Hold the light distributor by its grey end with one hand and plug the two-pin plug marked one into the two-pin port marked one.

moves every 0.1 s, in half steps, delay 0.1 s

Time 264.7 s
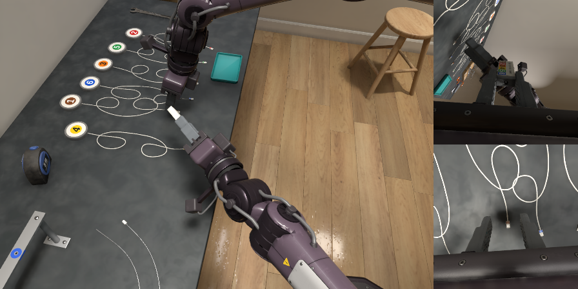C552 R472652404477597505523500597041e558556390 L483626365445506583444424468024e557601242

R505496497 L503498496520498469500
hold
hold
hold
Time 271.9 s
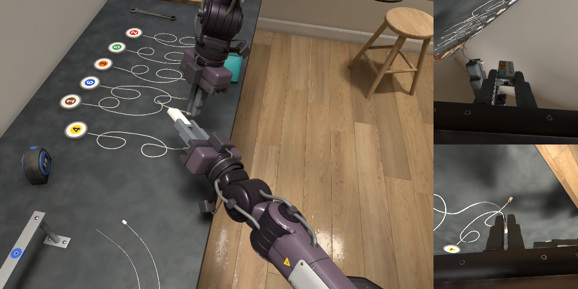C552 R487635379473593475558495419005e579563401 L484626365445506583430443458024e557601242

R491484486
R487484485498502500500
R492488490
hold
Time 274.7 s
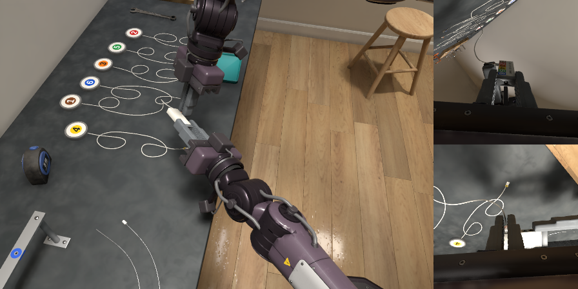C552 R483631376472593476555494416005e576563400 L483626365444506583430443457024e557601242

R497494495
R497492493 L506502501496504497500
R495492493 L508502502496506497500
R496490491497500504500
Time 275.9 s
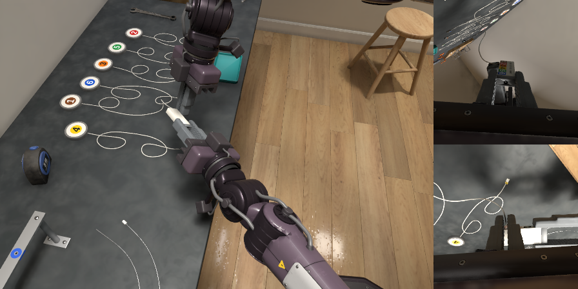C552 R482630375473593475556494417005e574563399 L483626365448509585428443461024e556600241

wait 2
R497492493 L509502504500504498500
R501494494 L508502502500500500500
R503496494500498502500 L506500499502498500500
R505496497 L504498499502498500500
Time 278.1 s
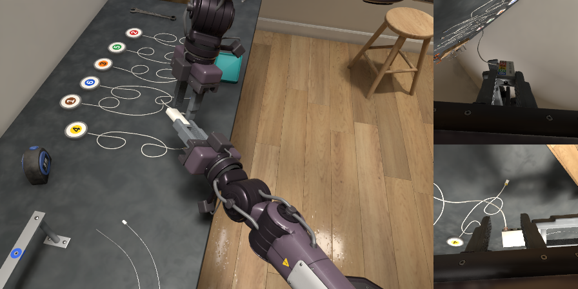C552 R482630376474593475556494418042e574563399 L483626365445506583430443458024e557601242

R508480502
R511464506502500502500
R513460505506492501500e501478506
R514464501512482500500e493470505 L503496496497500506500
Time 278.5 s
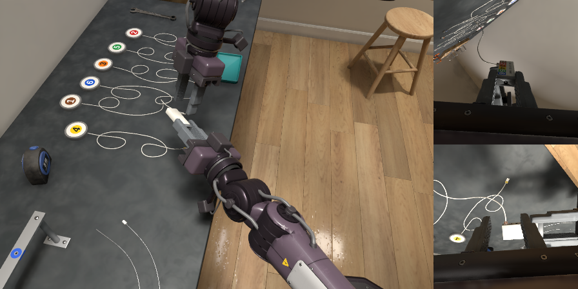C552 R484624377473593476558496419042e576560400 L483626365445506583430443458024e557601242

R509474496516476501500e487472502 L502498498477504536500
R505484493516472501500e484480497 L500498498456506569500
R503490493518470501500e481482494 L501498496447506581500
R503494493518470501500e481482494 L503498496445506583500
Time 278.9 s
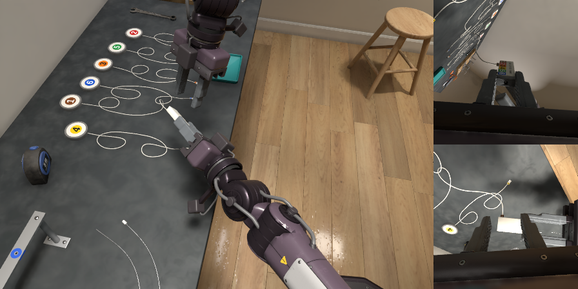C552 R485621376477596483574506433042e573554401 L483626365445506584461410481024e552597241

R504494491518470501500e483482495 L505498497445506585500
R504492491518470501500e483478495 L502498498445506585500
R504494489518470501500e483478495 L502496498445506583500
R502496490518472501500e481480492 L502496498445508583500
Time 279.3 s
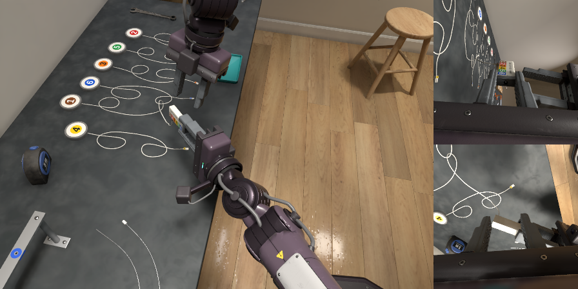C552 R485620374479597492588516455042e571549400 L483626365445507584531409528024e544590241

R502496490518472501500e481482492 L502498498445508585500
R502496490518470501500e483484493 L502496498447506585500
R502496490518470501500e487490493 L503498496447506583500
R502494490518472501500e489492494 L502496498445508583500
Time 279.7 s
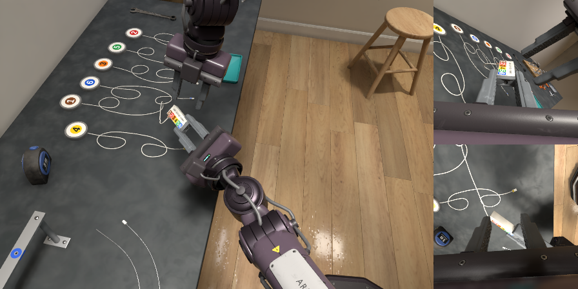C552 R485619373479598499595521476042e568546399 L483626365446507584573455551024e539582244

R502496490518472501500e485488493 L502498498445506583500e490474518
R500498488518470501500e485482493 L504498499450506578500e498492512
R500496490518470501500 L505498497468504549500
R500496490518470503500
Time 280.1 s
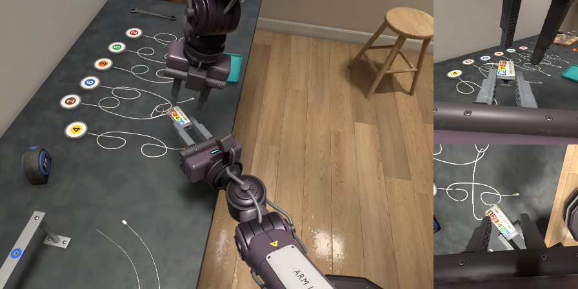C552 R485619371477597508597523501042e566543398 L483626365445507583583516553024e537578246

R500496490518472503500e491490496
R500496490518472501500e485482491
R500496490518470501500e485484493
R500496488518470501500
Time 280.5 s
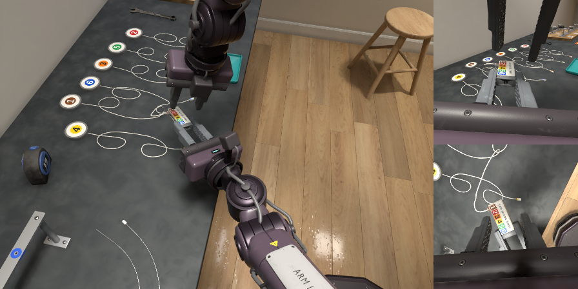C552 R484619369473595515594523526042e565540397 L483626365445507583583517553024e537578246

R500496490518472501500
R500496490518472501500
R500496490516476503500
R502496492512482502500
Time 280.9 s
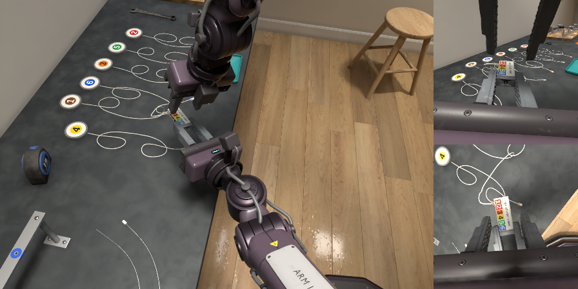C552 R484618367467592522585519549042e564539396 L483626365445507583583517553024e537578246

hold
R503496496502498500500
hold
hold
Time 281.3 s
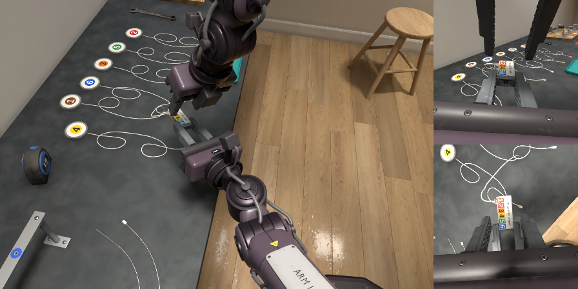C552 R484618367466591522584518551042e564539396 L483626365445507583583517553024e537578246

R498510502
R493520505500500498500
R491524504
R491524504498498500500
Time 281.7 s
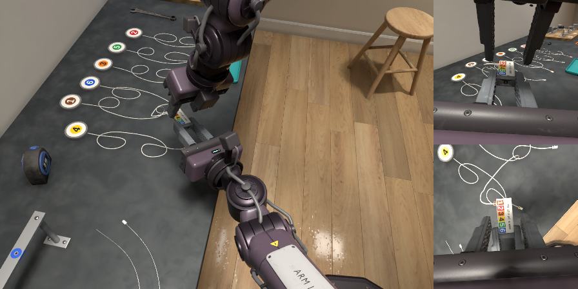C552 R482622368467592522584518551042e562540396 L483626365445507583583517553024e537578246

R493522505
R493520503500500500500
R496512499
R500502498
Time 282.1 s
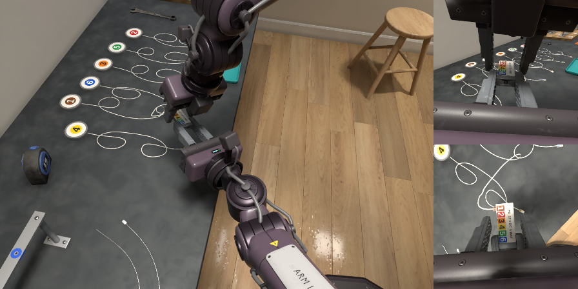C552 R480627369467592522584518551042e561542395 L483626365445507583583517553024e537578246

hold
hold
R502496498500500500460
R502498498500500500460
R502498498500500500460
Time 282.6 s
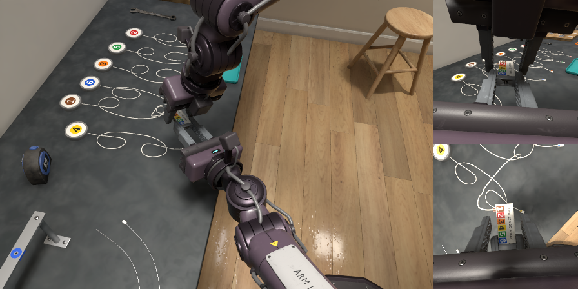C552 R480626369467592521584518551038e562542395 L483626365445507583583517553024e537578246

R502498498
R502498498500500500469
hold
hold
hold
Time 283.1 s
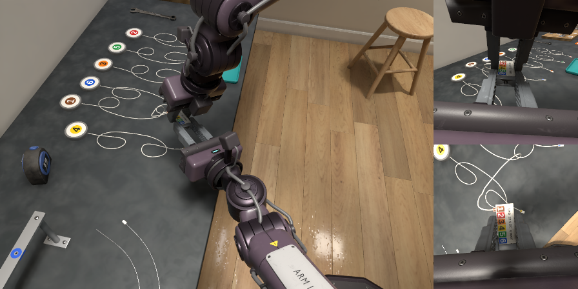C552 R480626369467592521584518551025e562542395 L483626365445507584583517553024e537578246

hold
hold
L503496496500500502521
hold
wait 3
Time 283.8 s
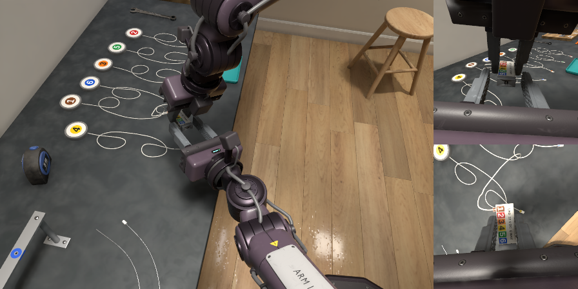C552 R480627370468592521584518551025e562542395 L483626365445507583583518553045e537578246

hold
L509496487
L523496468
R506498503500502500500 L535494444
R509502514502506498500 L547490426
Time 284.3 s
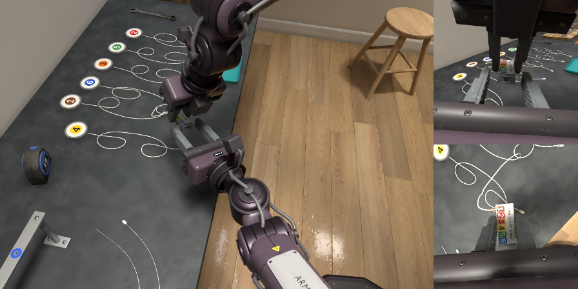C552 R480627370468592521584518551025e562542395 L486626360445507583583518553045e534576238

R517506528503512496500 L555490415
R523510541503518496500 L558490413e489496420
R529514552503522494500 L552492422e501510423
R532518563505524493500 L542492439e506510438
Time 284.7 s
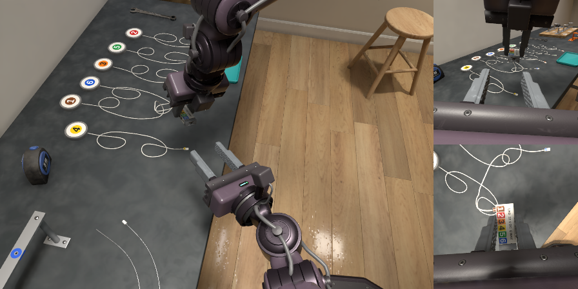C552 R484629377472593526589515542025e564543396 L497624342445508583583518553045e531575221

R534520566505526493500 L528494461
R533524561505528493500 L511496484
R530532555505528493500
R526540546505528493500
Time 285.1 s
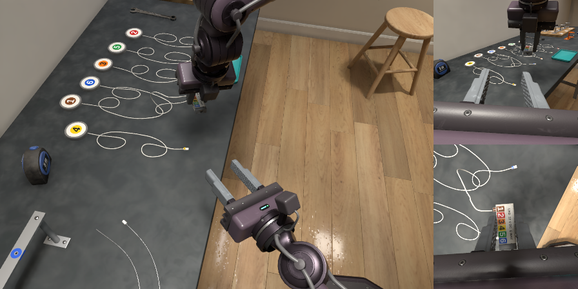C552 R491634391484593534597508524025e565545397 L502623335445507583583518553045e531576216

R523548537505528493500 L503498496
R519556526505526493500
R515558519505524495500e463526468
R512552512505520497500
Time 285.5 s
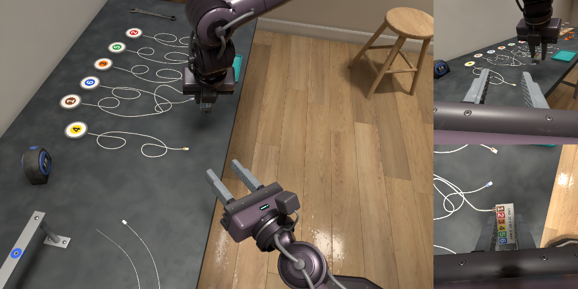C552 R495646399497592539600502503025e559550392 L502623335445507583583518553045e531576216

R509542508503516496500
R507532503502510498500
R506524501
R504518499500502500500
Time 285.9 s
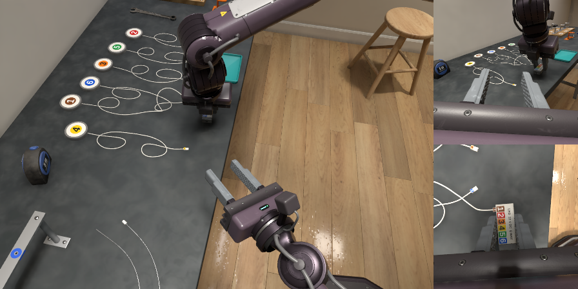C552 R496655401503591541600500493025e556555389 L502623335445507583583518553045e531576216

R502510498
hold
hold
hold
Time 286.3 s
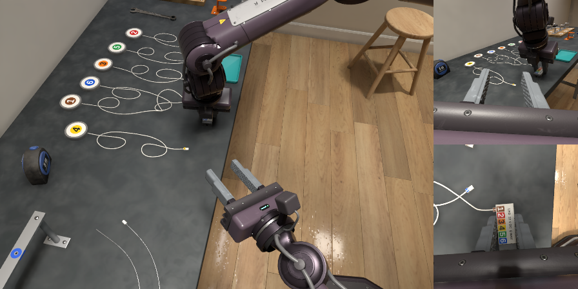C552 R496658401503591541600500492025e556555388 L502623335445507583583518553045e531576216

hold
R502496498500500500540
hold
hold
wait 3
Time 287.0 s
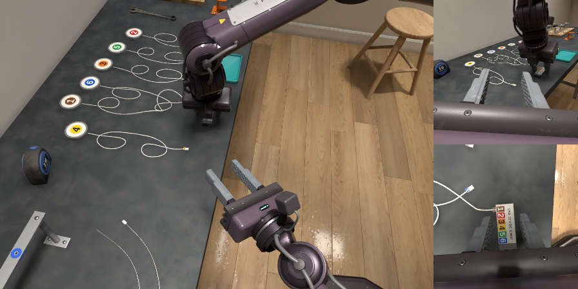C552 R496658402503591541600500492062e556555388 L502623335445507583583518553045e531576216

hold
hold
R503496496
R502480490500498500500
R499466485500496500500
